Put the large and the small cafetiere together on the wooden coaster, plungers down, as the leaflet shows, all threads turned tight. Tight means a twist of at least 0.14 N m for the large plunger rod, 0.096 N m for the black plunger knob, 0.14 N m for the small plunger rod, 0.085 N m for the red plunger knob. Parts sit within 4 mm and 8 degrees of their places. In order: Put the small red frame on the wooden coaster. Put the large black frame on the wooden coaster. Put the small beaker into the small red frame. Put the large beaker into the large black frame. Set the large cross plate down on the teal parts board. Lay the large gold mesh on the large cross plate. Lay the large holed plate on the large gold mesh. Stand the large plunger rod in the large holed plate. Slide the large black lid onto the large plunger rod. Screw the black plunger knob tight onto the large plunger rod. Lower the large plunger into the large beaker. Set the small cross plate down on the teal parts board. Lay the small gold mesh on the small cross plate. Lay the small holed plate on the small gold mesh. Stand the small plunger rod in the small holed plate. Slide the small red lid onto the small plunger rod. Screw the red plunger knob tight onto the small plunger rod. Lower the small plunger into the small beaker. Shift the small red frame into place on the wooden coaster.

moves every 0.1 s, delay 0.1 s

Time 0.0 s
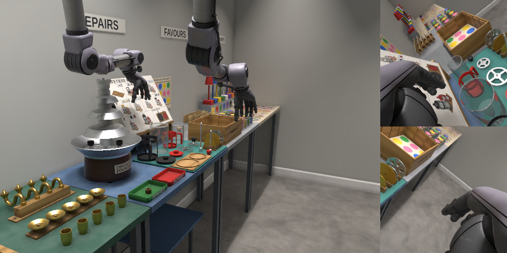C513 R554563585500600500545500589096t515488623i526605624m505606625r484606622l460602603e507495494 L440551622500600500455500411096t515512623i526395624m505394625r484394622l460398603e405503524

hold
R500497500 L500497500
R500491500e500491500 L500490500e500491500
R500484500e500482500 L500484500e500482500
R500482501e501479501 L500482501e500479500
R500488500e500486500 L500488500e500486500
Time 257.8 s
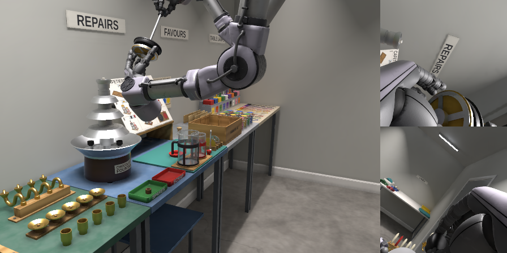C513 R473460535470578445465437430017t520528624i522564626m505557624r488543556l472540551e552488557 L459496511529418550571484432096t515512623i526397625m505394625r484394621l461402605e526504427

hold
L500501499
Rt499540481 L497507495
L495515491
R500499500 L493518489
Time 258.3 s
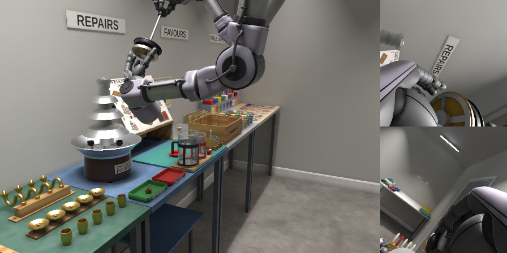C513 R473460535470578445466438430017t517528624i522563626m505559624r488543556l472540551e551488557 L458499510529418550571484432096t515512623i526397625m505394625r484394621l461401605e525504427

L493519488
L493520487
R500502502 L496522486499500502500
R502514512502501498500 L512520484490499510500
R505528522505502496500 L529518481481498519500t500499500r500501500
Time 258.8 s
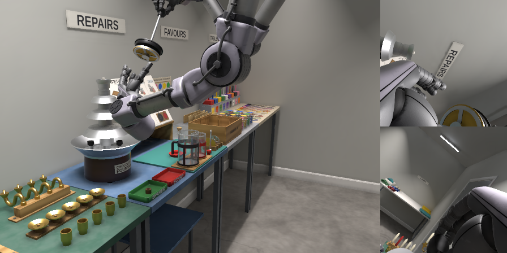C513 R473461536470578446466438430018t512528624i522563626m505560625r488543556l472540551e552488557 L456510503532420552572485432096t515512623i526397625m505394625r484394621l461401605e517503424

R508535527506502495500t508540481i498475488m500479488 L539518478476498523500
R508534529506502495500 L538516479477498525500
R509534529506503494500 L537514479478498526500
R510534529506503494500 L537513480479499527500t500499501i500499500m500502500r500501500l499498499
R511532528505502495500t510540481 L538513480480500527500t500500501m500501500
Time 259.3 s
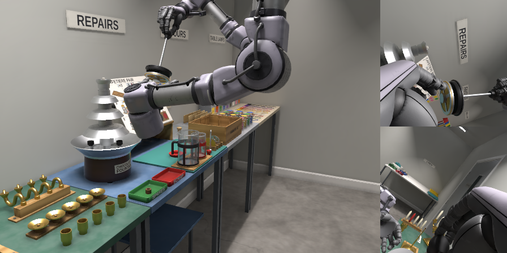C513 R478480551476587456456450425018t511528624i522562626m505560625r488543556l472540551e561488563 L476521492555469577580494440096t515511623i526397625m505394625r484395621l461401605e533504405

R511531529505503495500 L538512480481500527500
R512533529505504495500 L540513480481501528500i500499500
R512533529504504495500 L541514479481501528500m500501500
R511532529504504495500t506541481i498474488m500482490 L542513479481501528500
R512532529504504495500 L543512477481502527500t500499501i500501500
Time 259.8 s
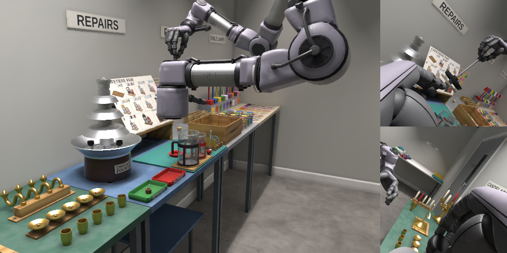C513 R485498567483592464447461425018t516528624i522563626m505559624r488543556l472540551e571488568 L498530481556528578578514439096t515511623i526396625m505395625r484395621l461399604e553498391

R512532529504505496500 L542510473480502527500t500499501i500499500
R513532530504505496500 L538507473481502525500
R512531529504506496500 L522504483488501515500
R512531529504506497500
R512532529504506497500
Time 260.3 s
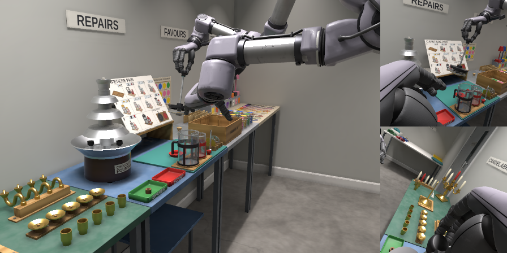C513 R492516583488595472437471428018t516528624i522563626m505559624r488543556l472540551e577486571 L514535468538568562568525431096t515510624i526397625m505396625r484396621l461399604e579484386

R514532528505506497500
R516531529505506497500t504541481 L500500500
R516528526505505497500
R510517516503504498500
R503506506
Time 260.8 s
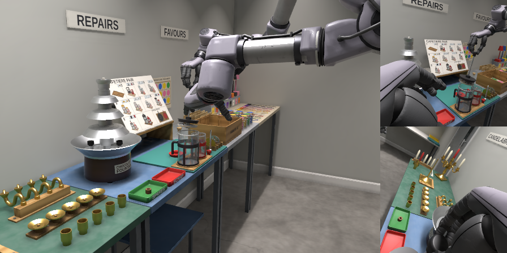C513 R500532597491598481429480433018t516528624i522562626m505559624r488543556l472540551e580485573 L514535468538568562568525431096t515510624i526397625m505396625r484396621l461399604e579484386

R499500501501500500500
hold
hold
hold
hold
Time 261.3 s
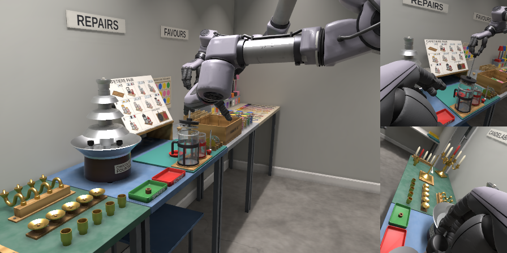C513 R500533598491598482428481433018t515528624i522562626m505559624r488543556l472540551e580485573 L514535468538568562568525431096t515510624i526397625m505396625r484396621l461399604e579484386

R500504500498500500500
R499509500497500501500
R499509500
R500507501499500500500
R502504504
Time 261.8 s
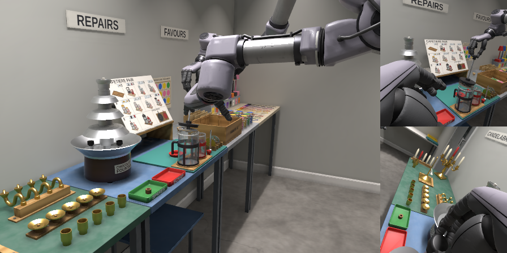C513 R500536598490597479428478434018t515528624i522562626m505559624r488543556l472540551e579485573 L514535468538568562568525431096t515510624i526397625m505396625r484396621l461399604e579484386

R503502506t503541481m500483492
R502503505
R501506502
R500506500
R499506499t507541481m500482490
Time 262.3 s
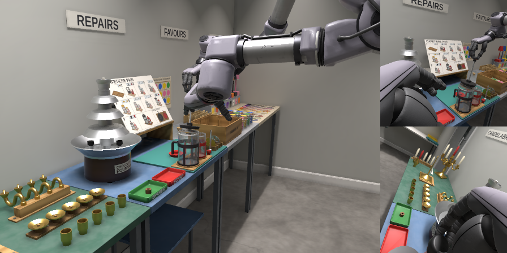C513 R501539600490597479428478434018t512528624i522562626m505560625r488543556l472540551e577485573 L514535468538568562568525431096t515510624i526397625m505396625r484396621l461399604e579484386

R497504495504500498500
R495502490507500497500
R494502486508500496500
R493502486508500496500
R493501487508500496500
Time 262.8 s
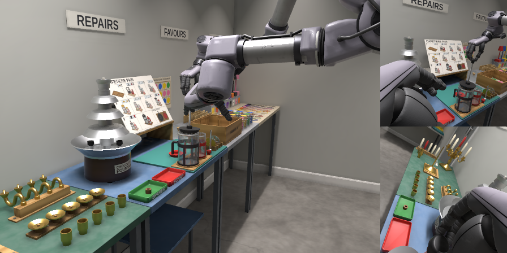C513 R499541595495599488427488432018t512528624i522562625m505560625r488543556l472540551e577488568 L514536468539568562568525431096t515510624i526397625m505396625r484396621l461399604e579484386

R494501488508500496500t509541481
R496500492
hold
hold
hold
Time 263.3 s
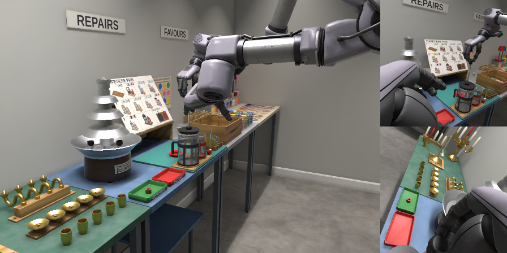C513 R497542592499600497427497432018t514528624i522562626m505559624r488543556l472540551e575492562 L514535468539568562568525431096t515510624i526397625m505396625r484396621l461399604e579484386

hold
R500499500
R500500500
R500507500
R500515500
R500520500
R500523500
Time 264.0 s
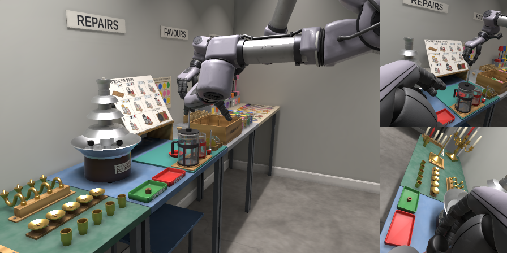C513 R497545592499600496427497432018t514527624i522562626m505559624r488543556l472540551e575493561 L514536468538568562568525431096t515510624i526397625m505396625r484396621l461399604e579484386

R500526500
R500528500t507542480m500483492
R500529500
R500529500501500500500
R500527500
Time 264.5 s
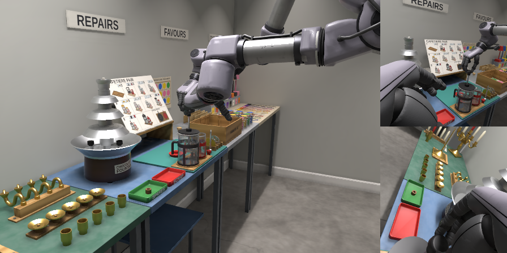C513 R497560592499600496427497432018t514528624i522562626m505559624r488543556l472540551e569493559 L514535468538568562568525431096t515510624i526397625m505396625r484396621l461399604e579484386

R500524499
R500518500
R500512501
R500506500
hold
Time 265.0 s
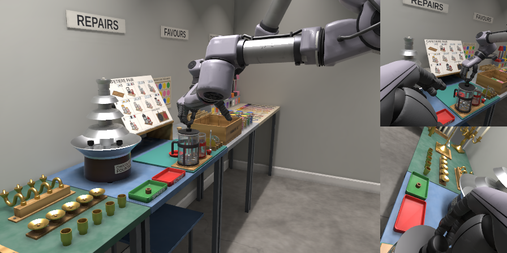C513 R497572592499600497427497432018t514528624i522562626m505559624r488543556l472540551e563492559 L514535468538568562568525431096t515510624i526397625m505396625r484396621l461399604e579484386

hold
R500500500t505532488i498480492m500487494
Rt502512497i500493498m500495498
Rt500499500i500501500m500501500
hold
Ri500501500m500501500
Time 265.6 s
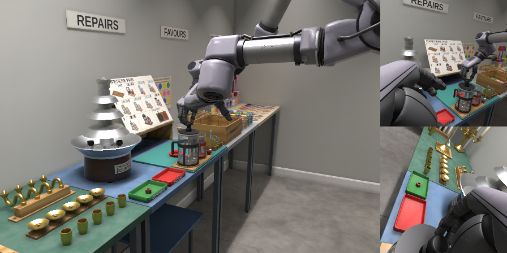C513 R497572592499600497427497432020t515526625i522563626m505559625r488543556l472540551e563492559 L514535468538568562568525431096t515510624i526397625m505396625r484396621l461399604e579484386

Rt500500499i500501500m500501500
Rt500498500i500503500m500503500
Rt500496499i501506499m500508500r500499503l500499502
Rt500494500i501508499m500513500r500498506l500498505
Ri501508500r500498508l501498506
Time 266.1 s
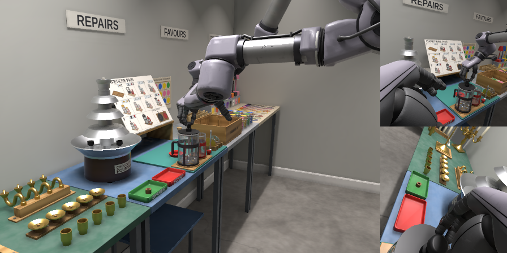C513 R497572592499600497427498432027t514523624i522567626m505564625r488542556l472540551e563492559 L514535468538568562568525431096t515510624i526397625m505396625r484396621l461399604e579484386

Rt501498500l500499505
Ri500502500r500499504l500500504
R500499500m500500501
R500491500r500500502
R500482500
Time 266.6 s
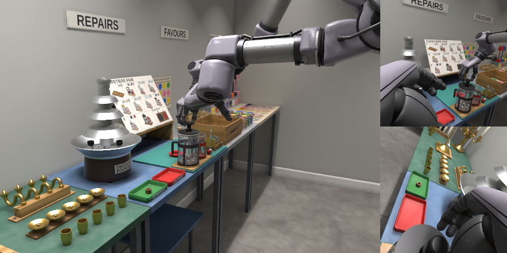C513 R497572592499600497427497432040t515519624i523574625m505574625r489540565l473538559e563492559 L514535468538568562568525431096t515510624i526397625m505396625r484396621l461399604e579484386

R500477501
R501477503t500501500i500499500m500498499
R509481515500503498500t500502500
R518487526500507496500t501513498i500494499m500493498r500500498l500500499
R526497526500507495500t500502500i500498500m500498500r500499500l500499500
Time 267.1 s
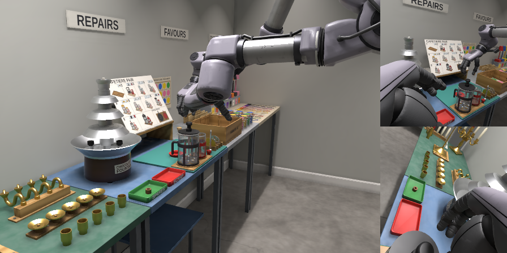C513 R499561594500600497426499433038t515520624i523574625m505573625r489540566l473538559e569493560 L514535468539568562568525431096t515510624i526397625m505396625r484396621l461399604e579484386

R531508517500505495500t500503501i500496501m500497501r500500501
R532518504499501498500t499500501i500497501m500497501r500500501
R531523497500497501500i500496500
R528524493502494504500t500504500i499494500m500495500
R521521491503493506500t500504500
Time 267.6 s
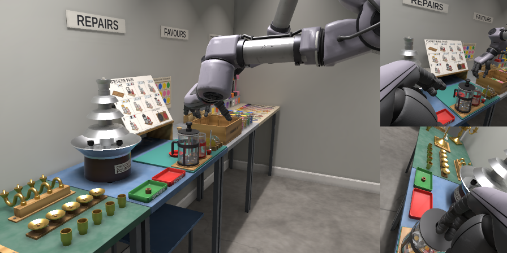C513 R515567601505600497422502437026t515526624i522568626m505567625r489540566l473537559e580492564 L514535468539568562568525431096t515510624i526397625m505396625r484396621l461399604e579484386

R512514493502495504500t500503499i500498499m500498499
Rt501513497i499493498m500494498r500500498l500501498
Rt500500501i500499500m500499500r500499500l500501500
Rt500501500r500500501
Rt499495501i500503501m500503501r500500501l500500501 B501500500
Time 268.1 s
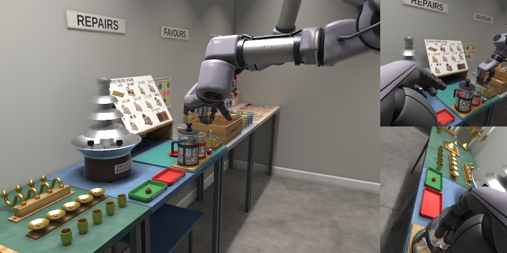C513 R520572598500600500427500432010t516535623i522561624m505561624r489540565l473538558e585493562 L514535468538568562568525431096t515510624i526397625m505396625r484396621l461399604e579484386

B506497498
B514492495
B525486491
B535481487
B542477484
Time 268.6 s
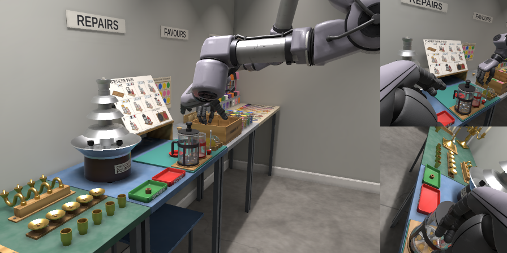C513 R519573604500600500426500433018t515531624i522563625m505564625r489540566l473538559e583493567 L511536474539568562567525430096t515510624i526397625m505396625r484396621l461399604e574484392

B549473482
B553471481
B556469480
B557468479
B557469479
